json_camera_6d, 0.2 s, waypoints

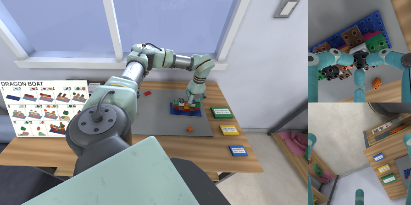R 424 164 157, 0 69 72, -51 -62 60, 142, tips 0 -82 147, 71 41 147, -71 41 147. L 225 -7 732, 0 69 72, 100 4 -4, 22, tips 0 20 132, 17 -10 133, -16 -9 132. Base. Head 59 46. Camera 611, 0 -69 -72
{"right": {"position": [0.424, 0.164, 0.157], "rotation": [-0.860, 0.369, -0.354, -0.511, -0.618, 0.597], "gripper": 0.142, "thumb": [0.000, -0.082, 0.147], "index": [0.071, 0.041, 0.147], "middle": [-0.071, 0.041, 0.147]}, "left": {"position": [0.225, -0.007, 0.732], "rotation": [0.055, -0.720, 0.692, 0.998, 0.040, -0.038], "gripper": 0.022, "thumb": [0.000, 0.020, 0.132], "index": [0.017, -0.010, 0.133], "middle": [-0.016, -0.009, 0.132]}, "base": [0.000, 0.000, 0.000], "head": [1.035, 0.802]}

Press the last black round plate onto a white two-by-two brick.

{"right": {"position": [0.424, 0.164, 0.158], "rotation": [-0.860, 0.369, -0.354, -0.511, -0.617, 0.599], "gripper": 0.142, "thumb": [0.000, -0.082, 0.147], "index": [0.071, 0.041, 0.147], "middle": [-0.071, 0.041, 0.147]}, "left": {"position": [0.224, 0.002, 0.741], "rotation": [0.055, -0.718, 0.694, 0.998, 0.043, -0.034], "gripper": 0.007, "thumb": [0.000, 0.016, 0.131], "index": [0.009, -0.004, 0.128], "middle": [-0.009, -0.005, 0.128]}, "base": [0.000, 0.000, 0.000], "head": [1.035, 0.802]}
